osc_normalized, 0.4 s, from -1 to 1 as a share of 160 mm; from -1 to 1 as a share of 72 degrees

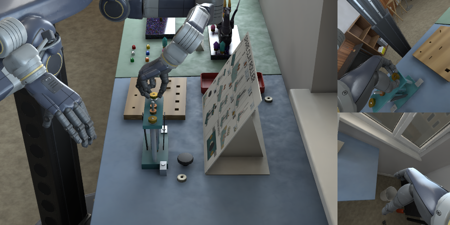R 361 -471 386, 0 0 -100, 100 0 0, 96, tips 15 -12 123, 21 106 124, 4 106 125, -13 107 122, -28 104 102. L 309 16 183, 0 0 -100, 98 18 0, 19, tips 16 -31 124, 24 -64 125, 6 -64 125, -10 -43 56, -22 -42 50. Base. Camera 1014 -1256 1100, -38 73 -56, 90 44 -3

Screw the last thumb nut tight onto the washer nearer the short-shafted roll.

[-0.001, -0.001, 0.000, 0.000, 0.000, 0.000, -1.00, 0.000, 0.000, 0.000, 0.000, 0.000, 0.000, 0.000, 0.000, 0.000, 0.000, 0.000, 0.000, 0.000, 0.000, 0.000, 0.002, -0.002, 0.003, 0.003, 0.003, -0.149, 0.53, 0.001, 0.034, 0.001, 0.001, -0.028, 0.002, 0.000, -0.028, 0.001, 0.001, 0.004, 0.007, 0.000, 0.000, 0.000, 0.000, 0.000, 0.000]
